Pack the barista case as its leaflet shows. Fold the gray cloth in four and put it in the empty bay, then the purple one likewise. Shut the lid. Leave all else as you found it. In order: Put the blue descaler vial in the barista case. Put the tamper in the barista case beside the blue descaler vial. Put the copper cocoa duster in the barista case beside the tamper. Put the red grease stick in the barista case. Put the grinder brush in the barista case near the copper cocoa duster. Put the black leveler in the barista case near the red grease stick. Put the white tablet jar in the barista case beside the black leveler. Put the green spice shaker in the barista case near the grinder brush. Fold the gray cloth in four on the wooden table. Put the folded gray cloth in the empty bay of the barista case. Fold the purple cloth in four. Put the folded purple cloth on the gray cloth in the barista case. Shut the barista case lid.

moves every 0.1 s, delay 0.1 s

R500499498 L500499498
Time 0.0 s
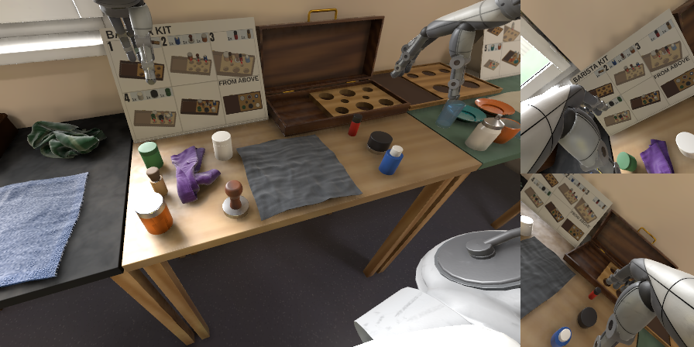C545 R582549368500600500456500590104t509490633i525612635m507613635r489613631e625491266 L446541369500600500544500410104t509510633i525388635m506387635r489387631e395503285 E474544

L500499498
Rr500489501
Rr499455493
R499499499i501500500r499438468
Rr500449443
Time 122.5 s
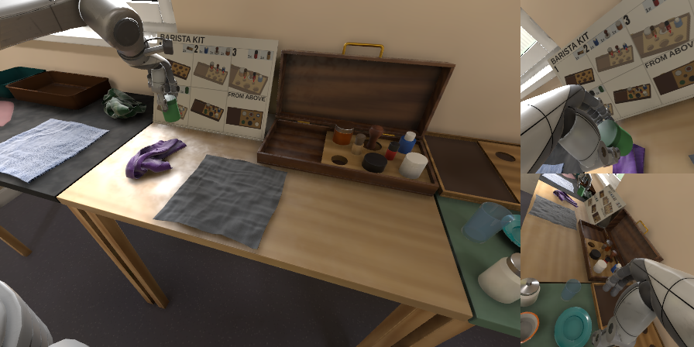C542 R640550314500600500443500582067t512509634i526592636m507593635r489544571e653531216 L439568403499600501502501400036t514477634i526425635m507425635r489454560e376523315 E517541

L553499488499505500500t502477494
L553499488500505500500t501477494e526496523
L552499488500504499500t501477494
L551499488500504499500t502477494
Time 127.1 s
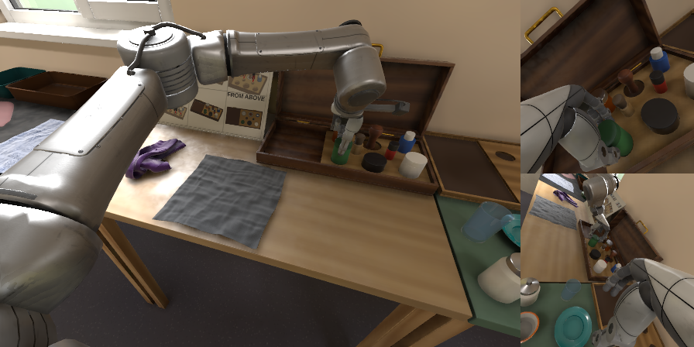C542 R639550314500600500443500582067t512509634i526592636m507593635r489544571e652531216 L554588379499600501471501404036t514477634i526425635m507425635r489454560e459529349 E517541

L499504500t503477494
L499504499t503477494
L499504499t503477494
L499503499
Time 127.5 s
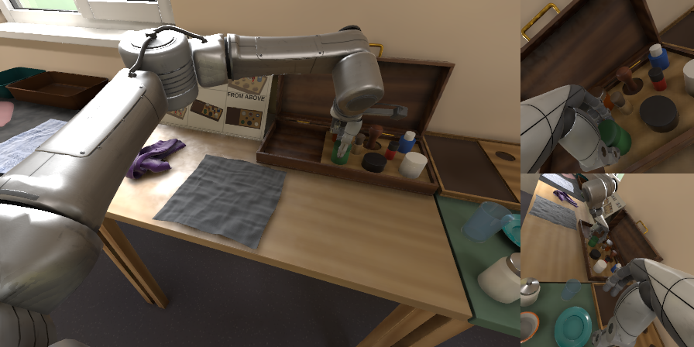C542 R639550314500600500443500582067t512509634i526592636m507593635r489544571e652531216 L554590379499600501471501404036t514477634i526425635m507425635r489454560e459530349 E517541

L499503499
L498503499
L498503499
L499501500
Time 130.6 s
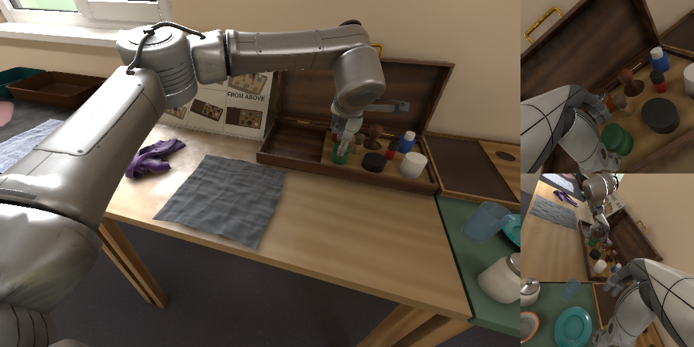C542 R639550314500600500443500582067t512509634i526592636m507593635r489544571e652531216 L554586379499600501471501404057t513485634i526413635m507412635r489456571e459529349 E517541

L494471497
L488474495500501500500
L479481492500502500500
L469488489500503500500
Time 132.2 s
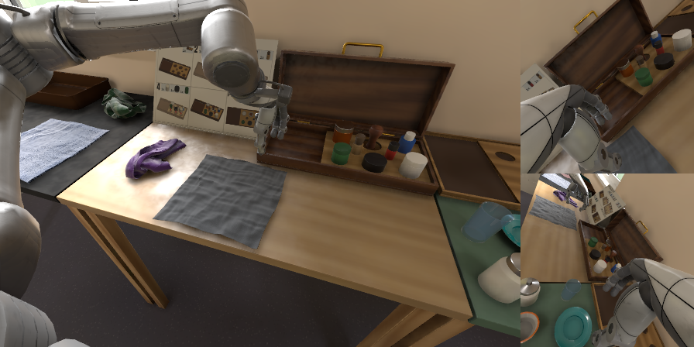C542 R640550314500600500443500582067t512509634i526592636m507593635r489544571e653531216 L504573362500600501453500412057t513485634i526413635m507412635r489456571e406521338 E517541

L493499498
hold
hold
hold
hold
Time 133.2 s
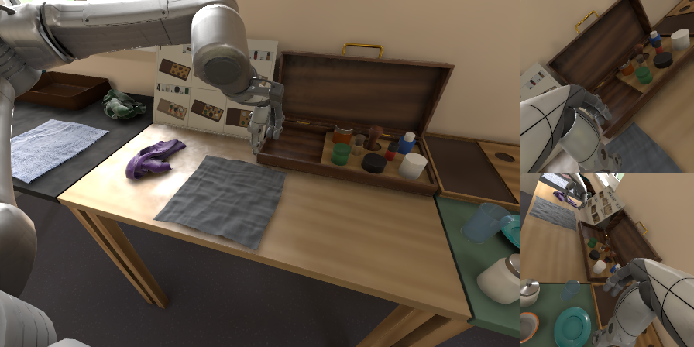C542 R640549314500600500443500582067t512509634i526592636m507593635r489544571e652532216 L502572361500600500453500412057t513485634i526413635m507412635r489456571e402522336 E517541

R499475499e501482505 L498475499e501480501
R499476499e501480504 L499475500e501479501
R498477499e500479503 L499477500e501479501
R498479499e500480502 L499480499e501481501
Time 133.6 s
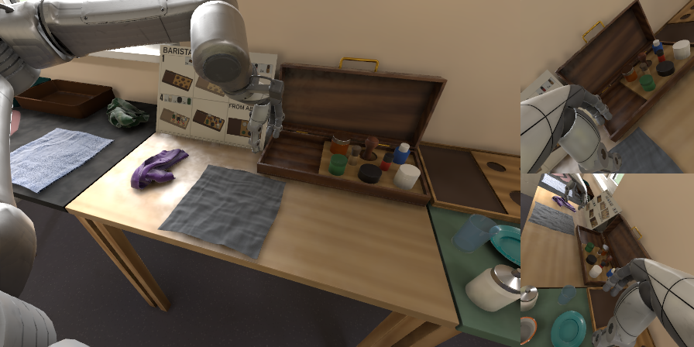C542 R640549314500600500443500582067t512509634i526592636m507593635r489544571e653532217 L502571361500600500453500412057t513485634i526413635m507412635r489456571e402521336 E517541

R499479499e500481503 L498480499e501481501
R499479499e501481503 L499479499e501480501
R499478499e501480503 L499478499e501479501
R498477499e500479503 L499477499e501479501
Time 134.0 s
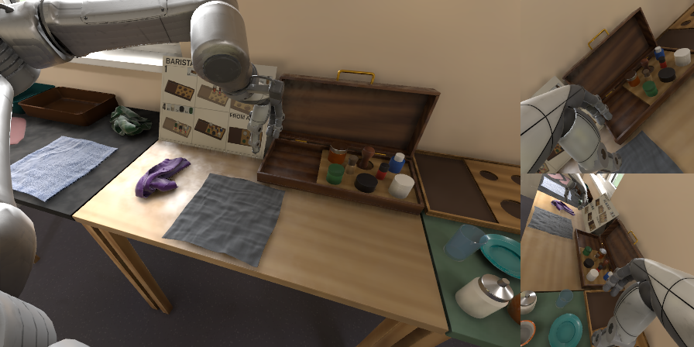C542 R640549314500600500443500582067t512509634i526592636m507593635r489544571e652532217 L502571361500600500453500412057t513485634i526413635m507412635r489456571e402521336 E517541

R498478499e500480503 L498479499e501481501
R498481499e501482502 L498482500e501482501
R499488499e501485501 L499488500e501486502
hold
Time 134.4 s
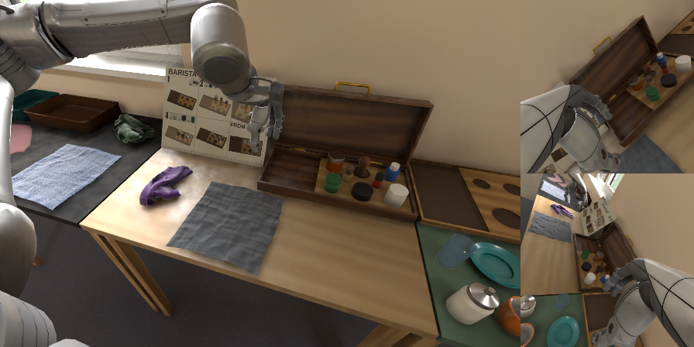C542 R640550314500600500443500582067t512509634i526592636m507593635r489544571e652532217 L502572361500600500453500412057t513485634i526413635m507412635r489456571e402521336 E517541

hold
hold
hold
hold
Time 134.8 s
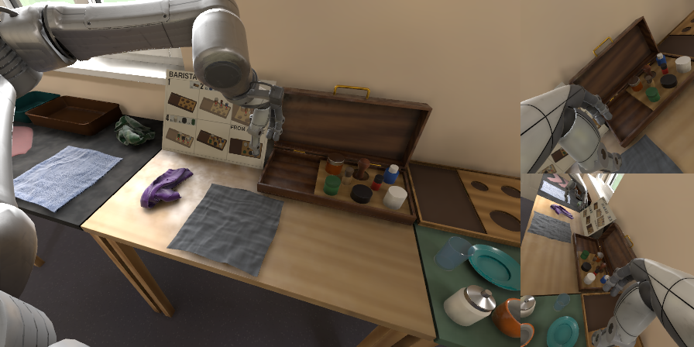C542 R640551314500600500443500582067t512509634i526592636m507593635r489544571e652531216 L502573361500600500453500412057t513485634i526413635m507412635r489456571e402521337 E517541

R498498499 B499501500
B496508500
B491519500
B485531500
B480542500
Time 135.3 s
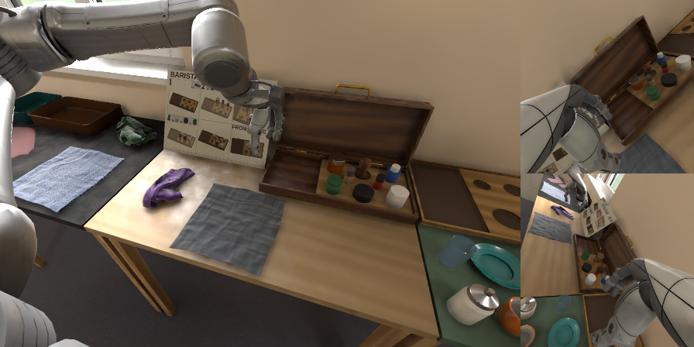C542 R639551314499600500443500582067t512509634i526592636m507593635r489544571e650531216 L502573361499600500453499412057t513485634i526413635m507412635r489456571e400521336 E517541

B476550500
B473555500
B472558501
B472558500
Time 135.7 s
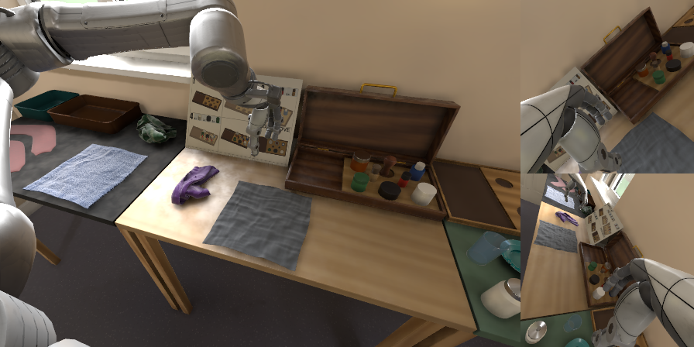C542 R639550314500600500443500582067t512509634i526592636m507593635r489544571e652531216 L502573361500600500453500412057t513485634i526413635m507412635r489456571e402521336 E517541

B474554500
B476548500
L500499499 B481540501
B486530500
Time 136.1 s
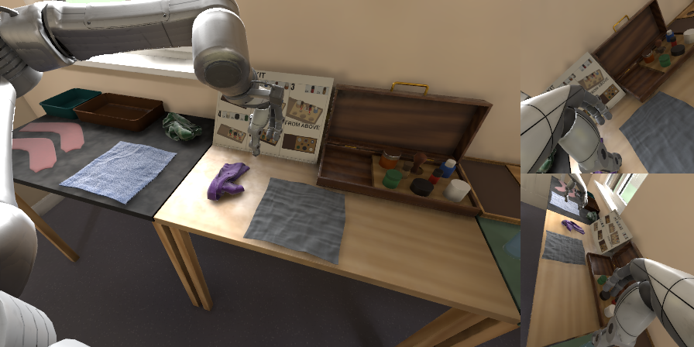C542 R640550314500600500443500582067t512509634i526592636m507593635r489544571e653531216 L503573361500600500453500412057t513485634i526413635m507412635r489456571e404521337 E517541

R502500499500500500500 B491518500
R503501499
hold
hold
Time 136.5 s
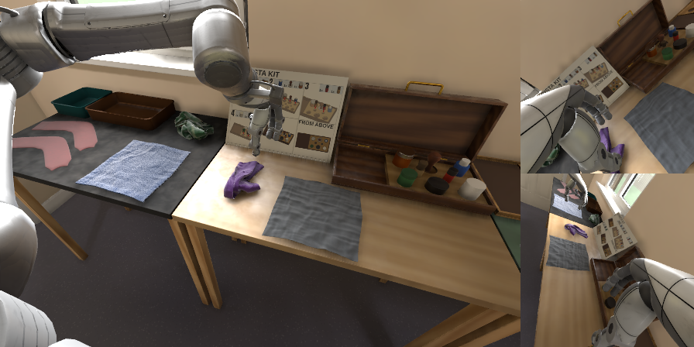C542 R640550314501600500443500582067t512509634i526592636m507593635r489544571e654531216 L503573361500600500452500412057t513485634i526413635m507412635r489456571e404521337 E517541

hold
hold
hold
hold
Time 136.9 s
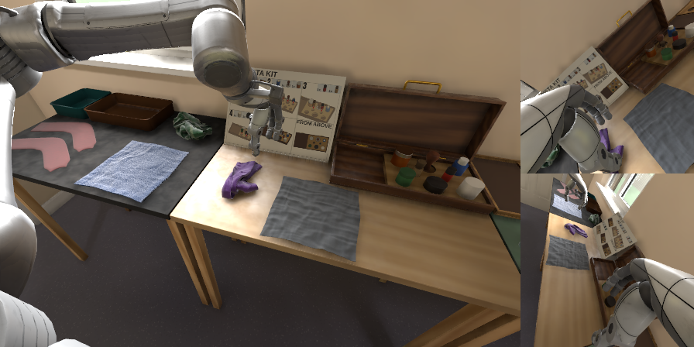C542 R639551314500600500443500582067t512509634i526592636m507593635r489544571e652531216 L502573361500600500453500412057t513485634i526413635m507412635r489456571e402521336 E517541

hold
R498502499
R496505499t500501500i500499500m500499500
R495510498500501500500t500505500i499498500m500497500
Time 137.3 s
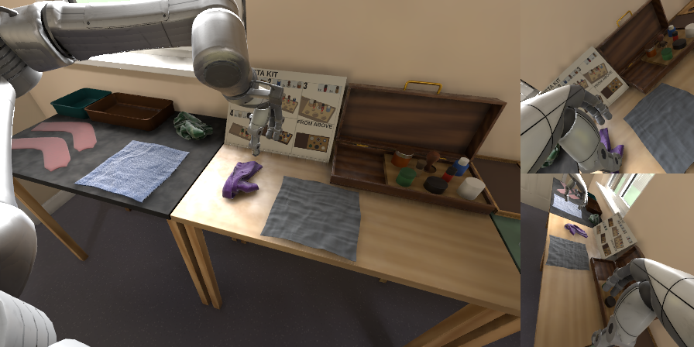C542 R639551314500600500443500582067t512509634i526592636m507593635r489544571e652531216 L502573361500600500453500412057t513485634i526413635m507412635r489456571e402521337 E517541

R493515498500502500500t500501500i500499500m500499500
R491522498500502500500t500503500i500498500m500498500
R490527497500502500500t500509499i500495500m500495499r500500498
R488534497500503500500t500500499i499500500m500499500r500499500
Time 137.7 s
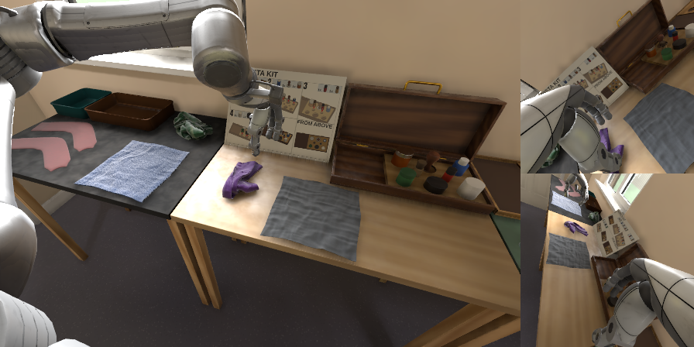C542 R637558313500600500445500583063t512512634i526591636m507591635r489544571e652531213 L502573361500600500453500412057t513485634i526413635m507412635r489456571e402521337 E517541

R486538497501504500500t500506500i500496500m500496500r500500499
R485540497501504500500t500498500i500499500m500499500r500500501
R485541497500503500500t500500501
R485541497500503500500t500499500i500499500m500499500
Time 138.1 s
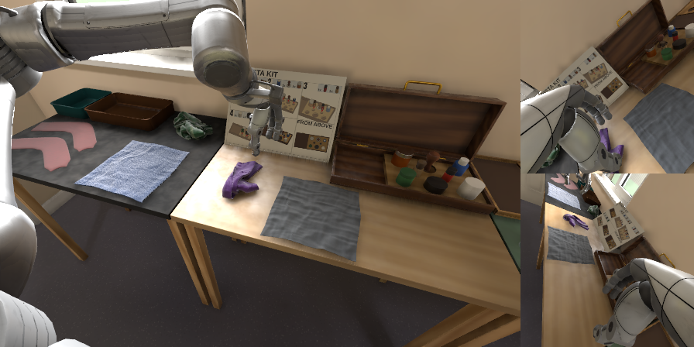C542 R632574313500600500449500586053t513517634i525587636m507586635r489543570e652531208 L502573361500600500453500412057t513485634i526413635m507412635r489456571e402521337 E517541

R486539497501504500500t500501500i500498500
R488535497501503500500t500504500m500498500
R489530497500503500500t501510499i500495499m500495499r500500498
R490524498t500501500i500499500m500499500r500500501
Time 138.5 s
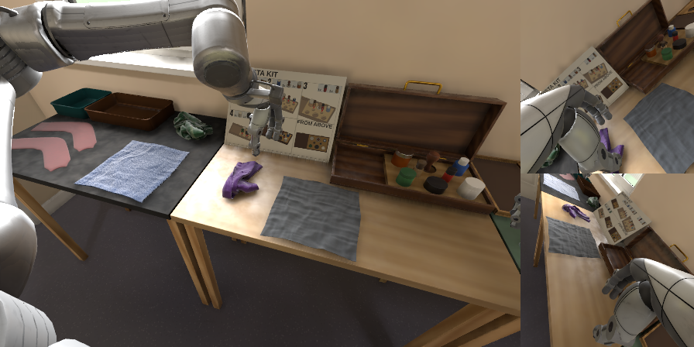C542 R627591312500600500453500588052t513517634i525585636m507585635r489543571e652534206 L502573361500600500453500412057t513485634i526413635m507412635r489456571e402521337 E517541

R492519498500502500500r500500501
R495512498t499495500
R496507498
R497503499t500499500
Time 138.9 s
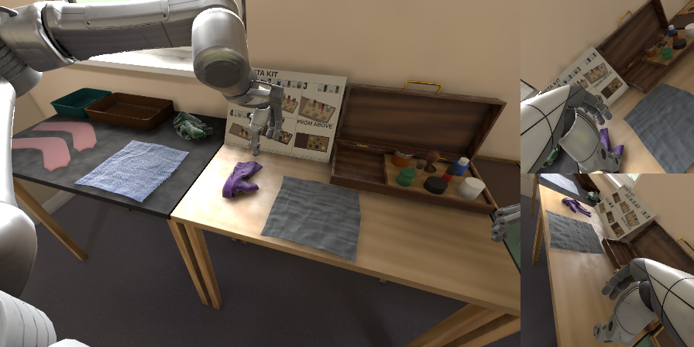C542 R624600311500600500456500590049t513519634i525584636m507584635r489543572e652536207 L502573361500600500453500412057t513485634i526413635m507412635r489456571e402521337 E517541

hold
hold
hold
R498498500501500500500
R493495503503499502500
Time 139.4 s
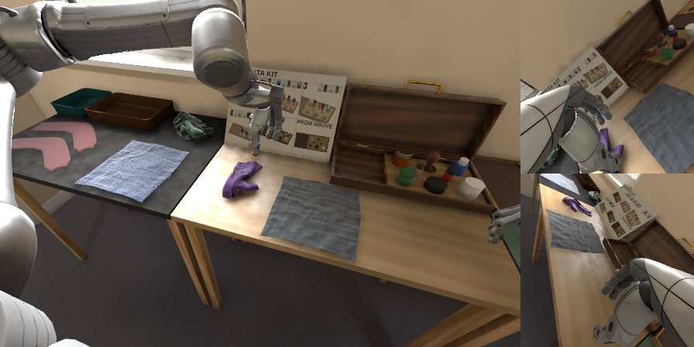C542 R623601311500600500456500590050t513518634i525584636m507584635r489543572e653537207 L502573361500600500453500412057t513485634i526413635m507412635r489456571e402521337 E517541

R484491508505497505500e501502506
R474484515509496508500e502505507
R465476523513495511500e502505512
R459469527516495513500e503507512
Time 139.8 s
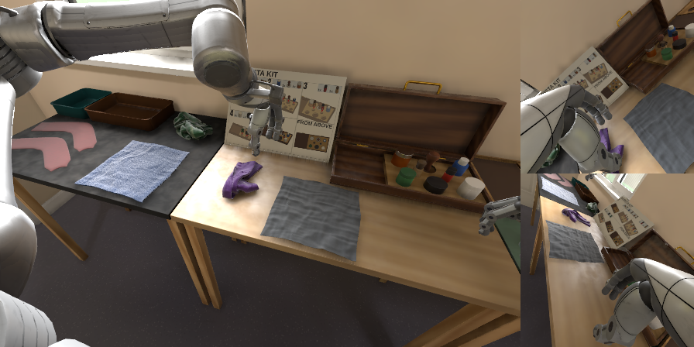C542 R617597315494600508453490588050t513518634i525584636m507584635r489543572e653537208 L502573361500600500453500412057t513485634i526413635m507412635r489456571e402521337 E517541

R458462531519497515500e503509514
R459458534520500517500e503509517
R464457536519504517500e502506521
R470460536517508516500e501505523
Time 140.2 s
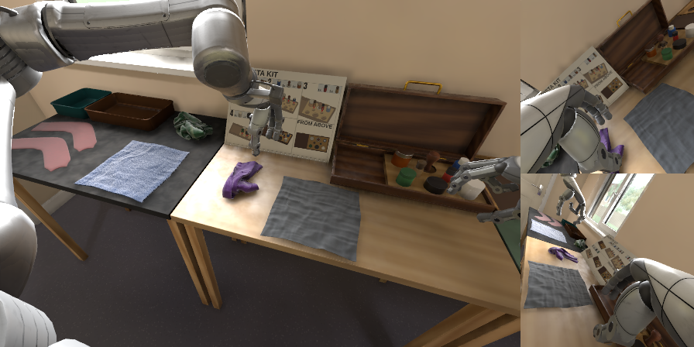C542 R600582329473591531454459579050t513518634i525584636m507584635r489543572e654539214 L502573361500600500453500412057t513485634i526413635m507412635r489456571e402521337 E517541

R479467536513512514500e501506523
R487480534507515510500
R492496529500517506500e499503529
R495510523494517502500e498499529
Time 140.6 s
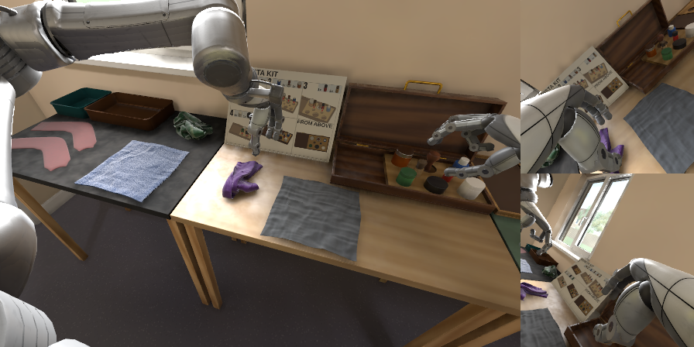C542 R590568345462578551476439576050t513518634i525584636m507584635r489543572e654540223 L502573361500600500453500412057t513485634i526413635m507412635r489456571e403521337 E517541

R497525514487515497500e497497528
R496537503482512493500e497496526
R496544492479509490500e496493524
R496545482477506488500e495492523
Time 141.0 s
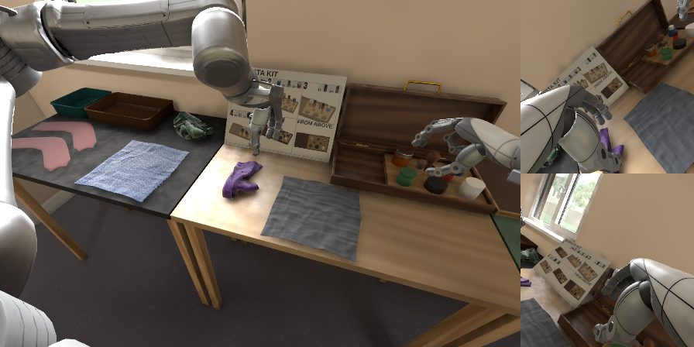C542 R589578352474586544492453588050t513518634i525584636m507584635r489543572e653538234 L502573361500600500453500412057t513485634i526413635m507412635r489456571e403521336 E517541

R496542476477503487500e495492521
R496536473479501487500
R497529474482499489500
R498520478486498492500
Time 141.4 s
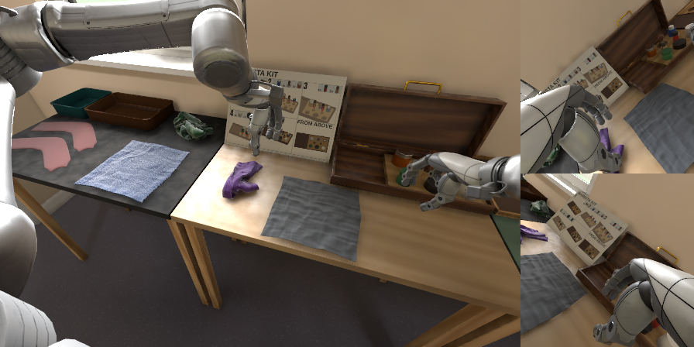C542 R589597342492599515492484598050t513518634i525584636m507584635r489543572e651535241 L502573361500600500453500412057t513485634i526413635m507412635r489456571e403521336 E517541

R499512484490499495500
hold
R499500498
hold
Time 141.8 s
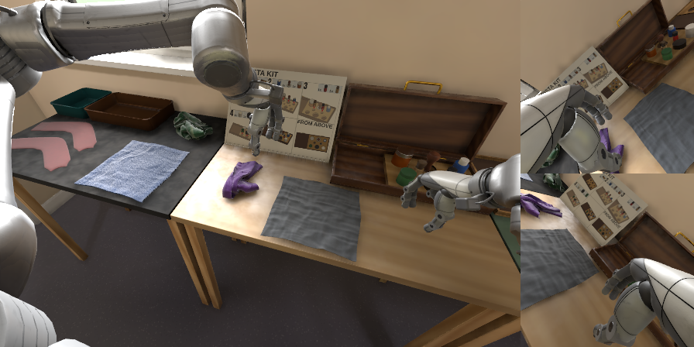C542 R589603335499600500490500600050t513518634i525584636m507584635r489543572e650533244 L502573361500600500453500412057t513485634i526413635m507412635r489456571e403521336 E517541

R500499499
Ri500499500 Li500501500m500501500
R497500499m500499500 L499501498
R494501499m500500501 L500503498
R489504499500501499500t500502500i500499500m500499500 L501508497t500499500i500501500m500501500
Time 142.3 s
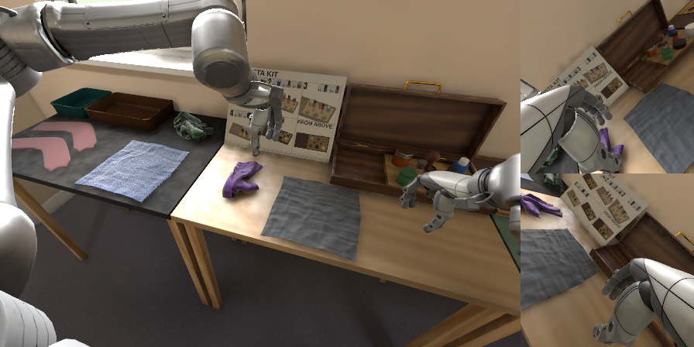C542 R588604335499600500490500600050t513518634i525583636m507584635r489543572e650534244 L502573361500600500453500412056t513485634i526413635m507413635r489456571e402521336 E517541

R484506499500502499500t501509499i500496499m500496499r500500498 L502514495
R476509499500503500500t500501500i500499500m500499500r500500499 L503521493500501500500t500498500
R470512499500504500500t500506499i500496499m500496499r500500499 L504526492t500492499i500504500m500504499r500500499
R463516498500505500500t500499500i500499500m500499500r500500501 L505531490500501500500t500499500i500501500m500502500r500501500
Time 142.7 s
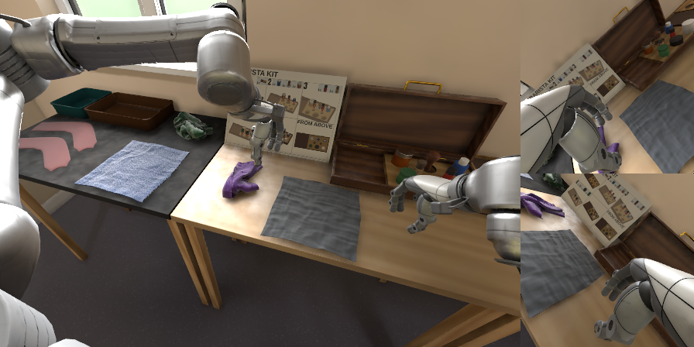C542 R580607334500600500494500600043t514522634i525581635m507582635r489543570e649537250 L504580359500600500452500412054t513484634i526414635m507414635r489456571e404523338 E517541

R458518498500505500500t500503500i500498500m500498500 L505537489500501500500t500499500i500501500r500501500
R457518498500505500500t500509499i500496500m500496499r500500498e482525543 L506540487500502500500t500494500i500504500m500503500r500500499
R459518498500505500500t500498500i500501500m500501500r500500501e477523542 L506541487t500499500i500501500m500501500r500499500
R467518498500504500500t500503500i500498500m500497500r500501500 L507541487500502499500t500498500i500504500m500504500
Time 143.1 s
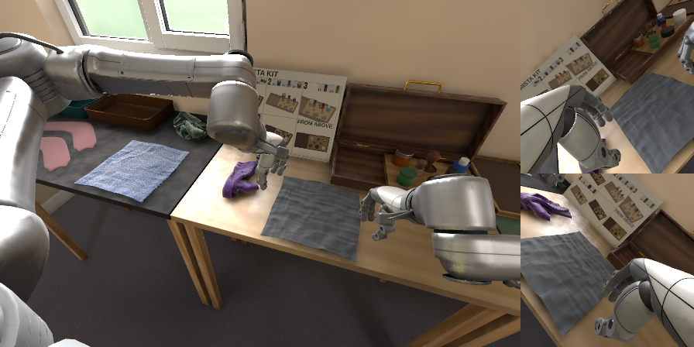C542 R563614334500600500501500600033t515528633i525577635m507578634r489543570e643547266 L506596354499600499450499413044t514478634i526418635m507418635r489457571e407530341 E517541

R478520499500503500500t499496501i500500501m500500501r500500501 L507540487t500498500i500502500m500502500
R488521499 L505536488501501500500t500491499i500505500m500504499r500500498
R495522498 L504532491t500499500i500502500m500502500r500501500
R499518498 L503529494500501500500t500497500i500502500m500503500
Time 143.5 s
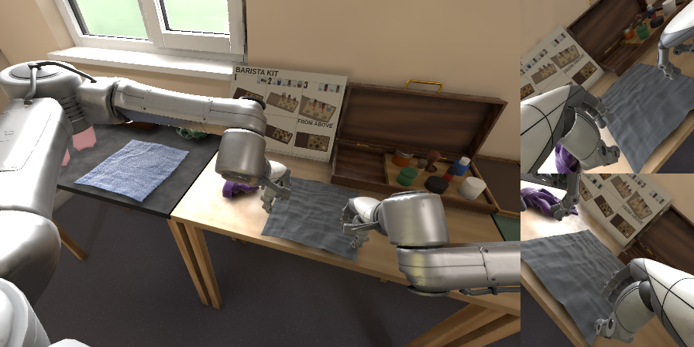C542 R555623334500600500505500600037t514524634i525577636m507578635r489543571e637556277 L509612350500600500449500414036t515474633i526422635m507421635r489456570e412541344 E517541

R500512499 L502526496t500490498i499506499m500506499r500500498
R500506500 L500523498t500499500i500501500m500501500r500499500e504513502
L499521499t499505501i500498501m500498501r500500501
L500515499r500500502
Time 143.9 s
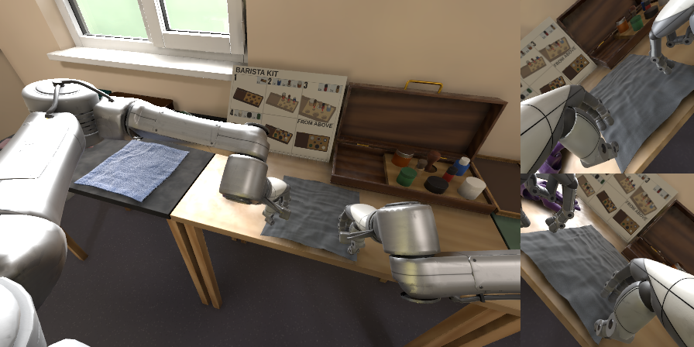C542 R555628334500600500505500600037t514524634i525577636m507578635r489543571e636561277 L509624348500600500448500415030t515470633i525425635m507424635r489456570e414548346 E517541

L500510499
L500505499
Lt500501500
hold
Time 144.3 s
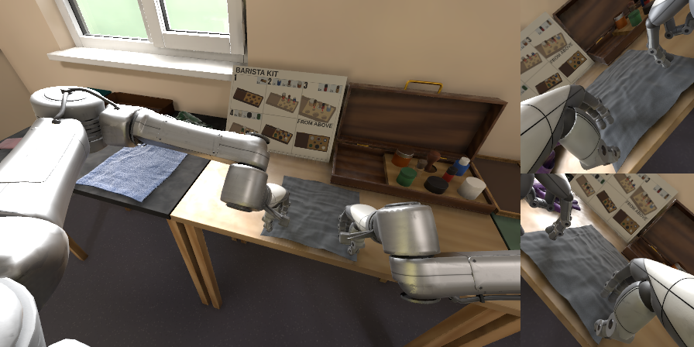C542 R555628334500600500505500600037t514524634i525577636m507578635r489543571e636561277 L510628348500600500448500415038t514476634i525422636m507422635r489457571e415551346 E517541

R500499499
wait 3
R501499499 L500500499
hold
hold
R500500499
R499502499501500500500 L500501499
